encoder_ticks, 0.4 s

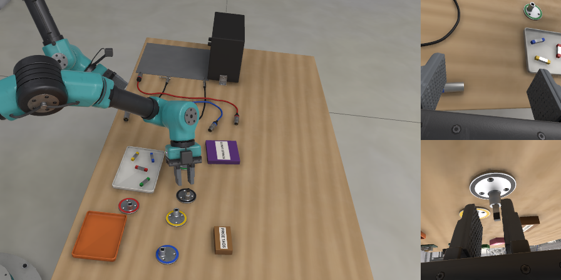R joints -12 61 70 -52 68 123, 795 -199 54, 5 -46 -89, 99 12 0, 25. L joints -14 28 129 8 -32 156, 604 141 135, 80 -32 -51, -34 -94 5, 94. Camera 637 -1131 949, 18 77 -62, 98 -16 9
1916,2738,2844,1459,2827,3443,25,1893,2368,3517,2135,1688,3829,94

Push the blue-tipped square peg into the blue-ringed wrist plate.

1902,2691,2841,1671,2779,3341,25,1893,2368,3517,2135,1687,3828,94
